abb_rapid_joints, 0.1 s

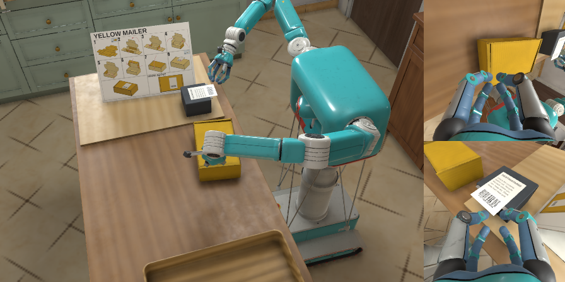R joints 65 111 -65 134 -65 20 -61, 433 -299 98, 58 57 -58, 21 -79 -58, 30, tips 0 -22 123, 22 0 123, 0 22 123, -21 0 123. L joints 118 53 -110 61 -26 81 -31, 563 191 169, -10 -49 -87, 63 -70 33, 13, tips 0 13 123, 13 0 123, 0 -13 123, -14 0 123. Torso joints 324. Base. Camera 792 1161 1329, -15 -66 -73, -97 24 -2
T_ROB_R: MoveAbsJ [65.2,111.5,-64.7,133.7,-64.8,20.4,-60.6], vmax, fine, tool0;
T_ROB_R: g_MoveTo 30.1;
T_ROB_R: Set_thumb [0.0,-21.6,123.4];
T_ROB_R: Set_index [21.6,0.0,123.2];
T_ROB_R: Set_middle [0.0,21.9,123.2];
T_ROB_R: Set_ring [-21.2,0.0,123.4];
T_ROB_L: MoveAbsJ [118.5,53.3,-109.8,61.2,-25.6,81.4,-30.7], vmax, fine, tool0;
T_ROB_L: g_MoveTo 13.4;
T_ROB_L: Set_thumb [0.0,13.5,122.9];
T_ROB_L: Set_index [13.1,0.0,123.2];
T_ROB_L: Set_middle [0.0,-13.4,123.2];
T_ROB_L: Set_ring [-13.7,0.0,123.2];
Set_torso [324.4];
Set_base [0.0,0.0,0.0];

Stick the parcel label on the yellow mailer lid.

T_ROB_R: MoveAbsJ [65.0,110.8,-64.5,133.9,-67.2,20.2,-58.2], vmax, fine, tool0;
T_ROB_R: g_MoveTo 30.2;
T_ROB_R: Set_thumb [0.0,-21.7,123.4];
T_ROB_R: Set_middle [0.0,21.4,123.6];
T_ROB_R: Set_ring [-21.7,0.0,123.6];
T_ROB_L: g_MoveTo 13.7;
T_ROB_L: Set_index [12.7,0.0,123.0];
T_ROB_L: Set_middle [0.0,-13.0,123.1];
T_ROB_L: Set_ring [-13.3,0.0,123.1];
